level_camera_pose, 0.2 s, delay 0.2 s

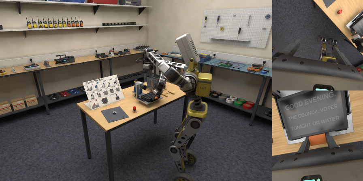R 201 799 1643, -24 93 28, 76 0 65, 50. L 91 437 1263, 0 100 0, 38 0 92, 110. Base. Camera 874, 0 39 92, 100 1 0
R550700661476593528576500565050 L523609566500600500538500592110 B500500500

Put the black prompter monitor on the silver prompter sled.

R550701661476593529576500565040
